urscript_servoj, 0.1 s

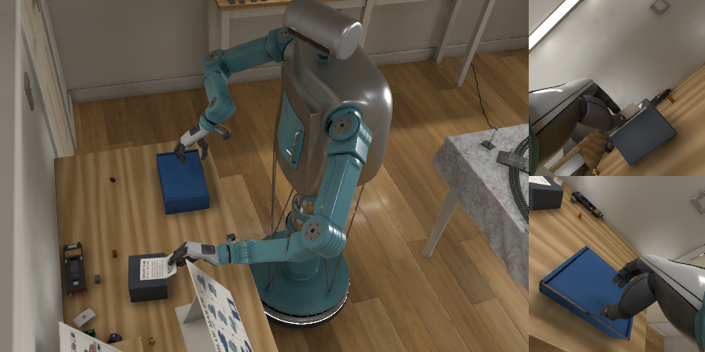R joints 59 31 -77 121 25 -96 83, 432 -91 138, -3 1 -100, 100 -8 -3, 51, tips 15 14 125, 21 80 125, 4 80 125. L joints 55 54 -99 89 -64 -51 141, 572 289 94, 76 -11 -64, -64 9 -77, 0, tips 15 -43 124, 16 -54 125, 6 -44 66. Torso joints 359. Base. Camera 689 1256 1453, -25 -66 -71, -95 29 7
servoj([1.0361, 0.5448, -1.3407, 2.1103, 0.4411, -1.6780, 1.4533]) # right
rq_move(121) # right
set_thumb([0.015, 0.014, 0.125]) # right
set_index([0.021, 0.080, 0.125]) # right
set_middle([0.004, 0.080, 0.125]) # right
servoj([0.9667, 0.9454, -1.7325, 1.5574, -1.1127, -0.8956, 2.4632]) # left
rq_move(255) # left
set_thumb([0.015, -0.043, 0.124]) # left
set_index([0.016, -0.054, 0.125]) # left
set_middle([0.006, -0.044, 0.066]) # left
set_torso([0.359])
set_base([0.000, 0.000, 0.0000])

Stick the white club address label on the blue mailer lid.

servoj([1.0362, 0.5448, -1.3407, 2.1092, 0.4413, -1.6770, 1.4528]) # right
set_index([0.021, 0.079, 0.125]) # right
set_middle([0.004, 0.079, 0.125]) # right
servoj([0.9924, 1.0282, -1.7114, 1.6954, -1.0544, -0.8845, 2.3760]) # left
set_thumb([0.015, -0.047, 0.122]) # left
set_index([0.017, -0.050, 0.123]) # left
set_middle([0.006, -0.044, 0.065]) # left
